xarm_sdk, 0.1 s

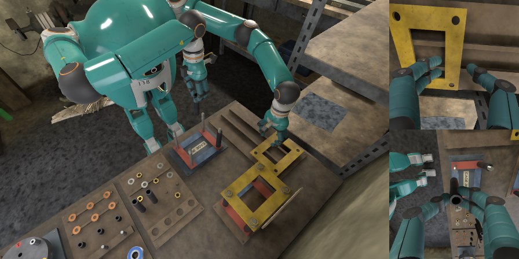R 396 41 247, 0 0 -100, 100 -1 0, 10, tips 0 -14 144, 12 13 146, -12 14 146. L 624 231 59, 4 -1 -100, -100 0 -4, 42, tips 0 30 146, 12 -29 147, -12 -29 146. Base. Camera 794 -251 705, -49 34 -80, 62 79 -5
right.set_servo_cartesian([395.5, 40.6, 246.7, 179.8, 0.2, 89.5])
right.set_gripper_position(67)
right.move_thumb(0.0, -13.5, 144.2)
right.move_index(11.5, 13.4, 146.2)
right.move_middle(-11.5, 13.8, 145.9)
left.set_servo_cartesian([623.7, 230.6, 58.8, -177.5, -0.3, -89.8])
left.set_gripper_position(280)
left.move_thumb(0.0, 29.8, 145.7)
left.move_index(11.5, -28.6, 146.6)
left.move_middle(-11.5, -29.1, 146.4)
base.move(0.0, 0.0, 0.0)

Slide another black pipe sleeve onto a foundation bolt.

right.set_servo_cartesian([396.3, 44.2, 247.0, 179.6, 0.2, 89.5])
right.set_gripper_position(0)
right.move_thumb(0.0, -0.4, 138.6)
right.move_index(11.5, 3.0, 141.5)
right.move_middle(-11.5, 3.9, 142.6)
left.set_servo_cartesian([623.7, 230.6, 59.0, -177.5, -0.3, -89.8])
left.set_gripper_position(281)
left.move_thumb(0.0, 29.9, 145.6)
left.move_index(11.5, -28.7, 146.5)
left.move_middle(-11.5, -29.2, 146.4)
